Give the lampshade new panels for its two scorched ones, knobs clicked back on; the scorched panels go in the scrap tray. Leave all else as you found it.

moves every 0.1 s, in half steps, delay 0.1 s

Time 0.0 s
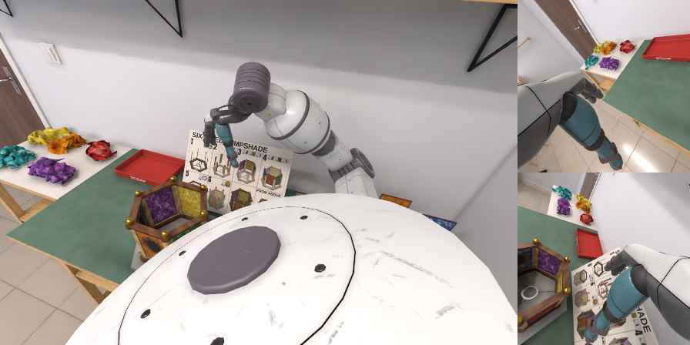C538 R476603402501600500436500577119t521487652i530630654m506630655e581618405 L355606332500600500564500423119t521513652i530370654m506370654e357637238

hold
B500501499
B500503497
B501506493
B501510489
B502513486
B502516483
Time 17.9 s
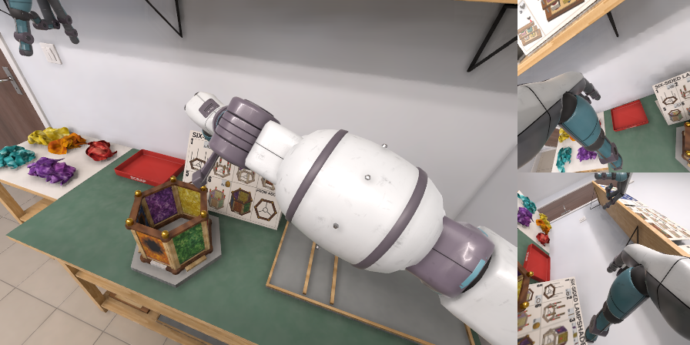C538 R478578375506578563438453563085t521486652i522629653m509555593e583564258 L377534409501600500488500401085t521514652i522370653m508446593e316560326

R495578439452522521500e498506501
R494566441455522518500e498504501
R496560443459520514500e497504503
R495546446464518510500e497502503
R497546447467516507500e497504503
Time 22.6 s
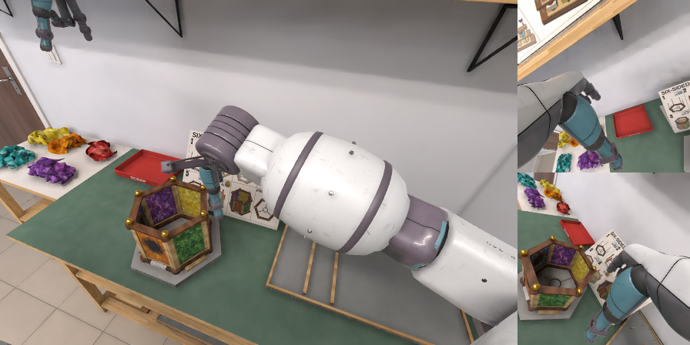C538 R477605359499600505471495595083t521487652i522625654m509555593e583567272 L379535421500600500487500401083t521513652i522375654m508446593e316560338

R496508501t500510501i500486501 L522560458502516499500t500490501i500514501e439506460
R494510502t500511501i500489500 L530576445502520499500t500489501i500511500e444526453
R491514505t500510500i500489500 L533586437500520497500t500490500i500511500e461548455
R491520508t500510500i500489495 L536590437500522497500t500490499i500511495e471558457
R491522511t500510499i501489489 L536590440499522498500t500490499i501511489e474556454
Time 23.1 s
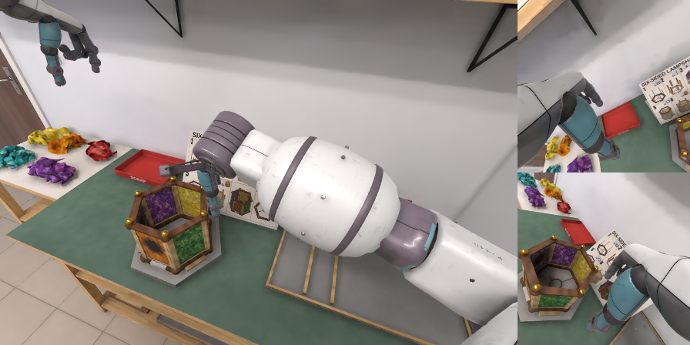C538 R475608360499600505471495595056t522503654i522604654m509555593e582569273 L387555407501600502470502405056t522497654i522396654m508446593e304569327

R491524511t500509499i502491484 L536588440499522498500t500491499i502510484
R488526510t500508496i503492486 L534586439500522497500t500491496i502508486
R487530509t501509490i502491492 L536590437500522497500t501490488i502508491
R485528510t502511483i501495496 L534588439500522500500t502489482
R488526513t502510484i500497499 L533586440500522500500t502491484
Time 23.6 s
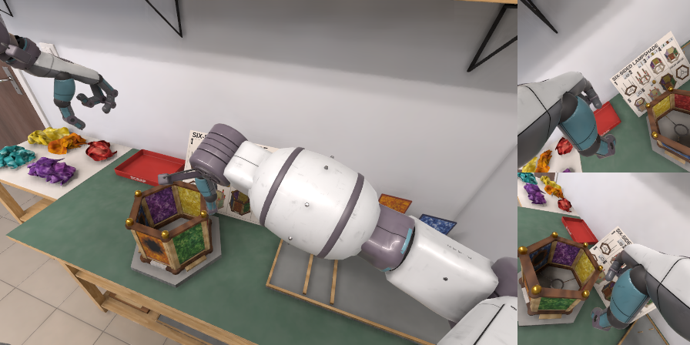C538 R472616363499600505470495595032t523519644i525589636m509555593e579574275 L397579391501600503451503413031t523480642i525411635m508446593e299582315

R489530512t501509490i500497500 L536590440499522498500t501491491i501504500
R488530510t500509496i500497500 L537590439500522497500t500493498i500501500
R487528509t500501502i501496499m500500499 L534586439500522497500t500499502i501504499m500500499
R488524508t500496500i500499500m500499500 L534586439502522499500t500504500i500501500m500499500
R491520508t500498499m500499500 L534588439500522500500t500501499m500499500
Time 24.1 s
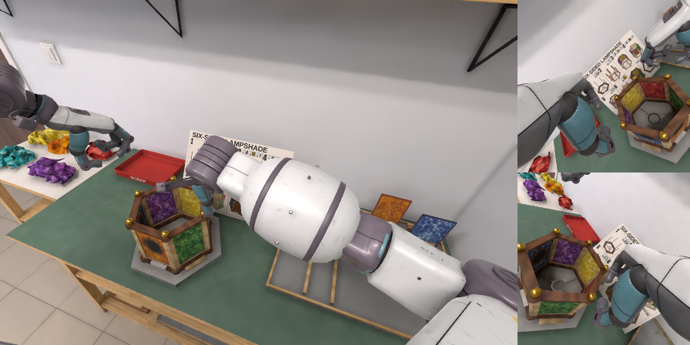C538 R469623366499600505471495595022t524527635i526585635m509554593e575579277 L407603375503600503435504425022t524473635i526415634m508446593e295593302

R492518507t500501498 L536588440499522498500t500496499m500500501
R492514507 L534586442500520497500t500495498i500503499m500500499
R494512505t500505500m500501500 L533580443502520499500t501491497i501509497m500501496
R497508503t501505499i501495498m500501498 L525564455502516499500t500499500i500500501m500501500
R498506501t500501500i500499500m500501500 L516544470500510500500t500498500i500500501m500500501
